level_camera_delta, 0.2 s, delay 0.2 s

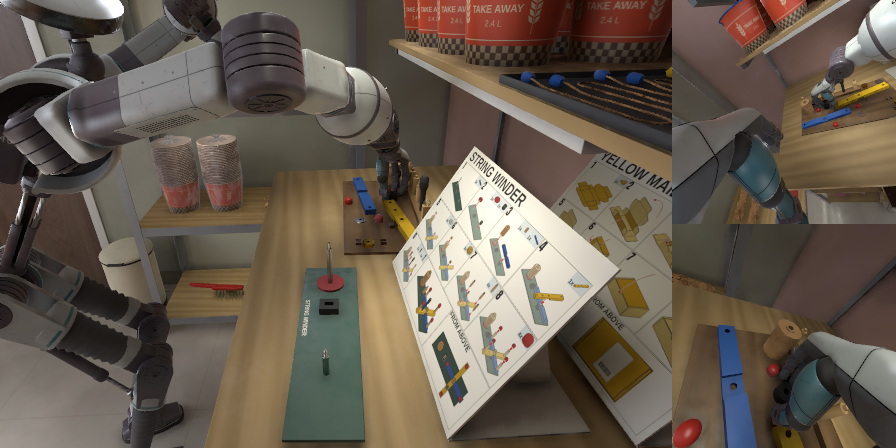R 150 476 1084, 0 100 0, 59 0 81, 44, tips 21 26 153, 30 90 154, 6 89 154. L -248 203 1147, 0 100 0, -91 0 -41, 119, tips 21 14 152, 30 -130 154, 6 -130 154. Camera 1406, -1 47 88, 100 2 0

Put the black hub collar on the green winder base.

R500500500500500500486t500507500i500491500m500491500 L500500500
